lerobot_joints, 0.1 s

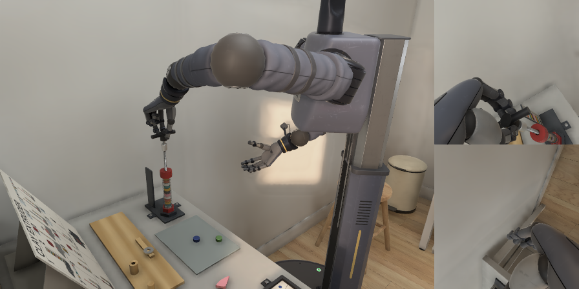R joints -60 19 -12 127 -69 -15 -124, 272 -201 96, 94 32 11, 20 -25 -95, 96, tips 15 -12 123, 21 106 124, 4 106 125, -13 107 122, -28 104 102. L joints 109 47 -114 113 76 -42 35, 529 114 292, 2 -1 -100, -77 64 -2, 14, tips 15 -32 124, 24 -59 125, 6 -62 125, -10 -43 56, -22 -42 51. Torso joints 728. Base. Camera 279 1027 638, 9 -92 -38, -100 -10 0
{"right_j1.pos": -59.5, "right_j2.pos": 19.2, "right_j3.pos": -11.7, "right_j4.pos": 127.4, "right_j5.pos": -69.1, "right_j6.pos": -14.9, "right_j7.pos": -124.3, "right_grip.pos": 100, "right_thumb_x.pos": 15.0, "right_thumb_y.pos": -12.0, "right_thumb_z.pos": 123.1, "right_index_x.pos": 21.1, "right_index_y.pos": 105.7, "right_index_z.pos": 124.2, "right_middle_x.pos": 4.0, "right_middle_y.pos": 106.3, "right_middle_z.pos": 125.3, "right_ring_x.pos": -12.5, "right_ring_y.pos": 106.7, "right_ring_z.pos": 121.6, "right_little_x.pos": -28.1, "right_little_y.pos": 104.4, "right_little_z.pos": 102.2, "left_j1.pos": 108.9, "left_j2.pos": 46.8, "left_j3.pos": -114.0, "left_j4.pos": 113.4, "left_j5.pos": 76.1, "left_j6.pos": -42.3, "left_j7.pos": 35.1, "left_grip.pos": 15, "left_thumb_x.pos": 14.9, "left_thumb_y.pos": -31.5, "left_thumb_z.pos": 124.0, "left_index_x.pos": 23.9, "left_index_y.pos": -58.9, "left_index_z.pos": 125.4, "left_middle_x.pos": 6.2, "left_middle_y.pos": -62.2, "left_middle_z.pos": 124.9, "left_ring_x.pos": -10.0, "left_ring_y.pos": -42.6, "left_ring_z.pos": 55.9, "left_little_x.pos": -22.0, "left_little_y.pos": -42.1, "left_little_z.pos": 51.1, "t1.pos": 727.8, "forward.pos": 0.0, "left.pos": 0.0, "turn_left.pos": 0.0}

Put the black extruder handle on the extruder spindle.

{"right_j1.pos": -59.5, "right_j2.pos": 19.1, "right_j3.pos": -11.7, "right_j4.pos": 127.4, "right_j5.pos": -69.1, "right_j6.pos": -14.9, "right_j7.pos": -124.3, "right_grip.pos": 100, "right_thumb_x.pos": 14.9, "right_thumb_y.pos": -12.0, "right_thumb_z.pos": 123.1, "right_index_x.pos": 21.1, "right_index_y.pos": 105.6, "right_index_z.pos": 124.3, "right_middle_x.pos": 3.9, "right_middle_y.pos": 106.3, "right_middle_z.pos": 125.3, "right_ring_x.pos": -12.6, "right_ring_y.pos": 106.7, "right_ring_z.pos": 121.6, "right_little_x.pos": -28.2, "right_little_y.pos": 104.3, "right_little_z.pos": 102.2, "left_j1.pos": 108.1, "left_j2.pos": 46.7, "left_j3.pos": -114.2, "left_j4.pos": 113.5, "left_j5.pos": 74.8, "left_j6.pos": -41.9, "left_j7.pos": 35.8, "left_grip.pos": 0, "left_thumb_x.pos": 16.7, "left_thumb_y.pos": -41.8, "left_thumb_z.pos": 120.9, "left_index_x.pos": 22.7, "left_index_y.pos": -52.9, "left_index_z.pos": 123.4, "left_middle_x.pos": 6.0, "left_middle_y.pos": -57.2, "left_middle_z.pos": 122.9, "left_ring_x.pos": -10.2, "left_ring_y.pos": -42.8, "left_ring_z.pos": 55.5, "left_little_x.pos": -21.6, "left_little_y.pos": -42.2, "left_little_z.pos": 51.2, "t1.pos": 727.8, "forward.pos": -0.3, "left.pos": 0.0, "turn_left.pos": 0.0}
